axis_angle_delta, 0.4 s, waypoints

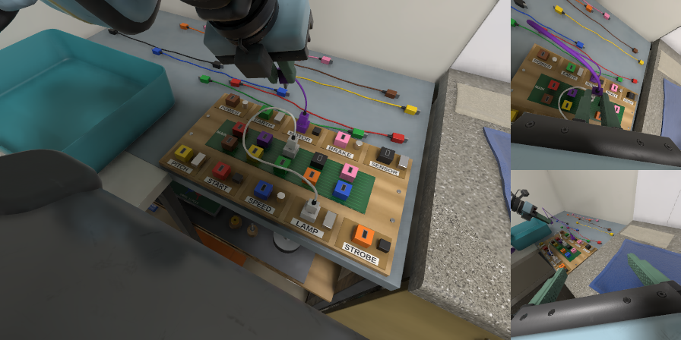R 413 -353 1101, 59 70 -40, 77 -64 1, 110. L 494 151 1049, 56 -13 -82, 14 -96 25, 17. Base. Head 28 55. Camera 191 34 1258, 51 27 -82, 47 -88 0

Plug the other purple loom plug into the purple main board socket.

right position: 0.0 0.0 0.0
left position: -0.4 2.6 -8.6; rotation: 0.87 -0.18 -0.46 16.8; gripper: 0.0
base: 0.0 0.0 0.0
